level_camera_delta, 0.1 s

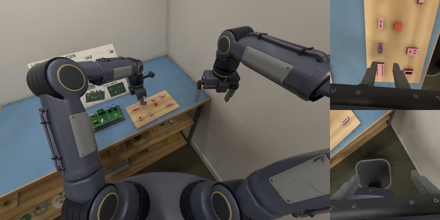R 188 400 357, 0 100 0, 100 0 1, 110. L -140 576 499, -1 100 -1, 49 0 -87, 33. Camera 651, 0 80 60, 100 0 0

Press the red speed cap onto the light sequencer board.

R500500500500500500500 L551508513501500499500
